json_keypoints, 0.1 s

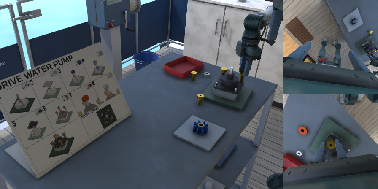R 334 -342 971, -1 0 -100, -15 99 0, 26. L 472 89 1268, 0 0 -100, 0 -100 0, 110. Base. Camera 859 672 1510, -8 -85 -53, -100 9 1
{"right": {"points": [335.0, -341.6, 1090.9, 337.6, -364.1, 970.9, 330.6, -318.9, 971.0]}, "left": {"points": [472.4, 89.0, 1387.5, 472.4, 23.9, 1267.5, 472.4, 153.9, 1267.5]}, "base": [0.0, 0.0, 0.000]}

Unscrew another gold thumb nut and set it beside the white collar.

{"right": {"points": [335.5, -342.6, 1096.7, 336.7, -360.3, 976.7, 332.5, -324.6, 976.7]}, "left": {"points": [472.3, 89.1, 1387.5, 472.3, 24.1, 1267.5, 472.3, 154.1, 1267.5]}, "base": [0.0, 0.1, 0.000]}
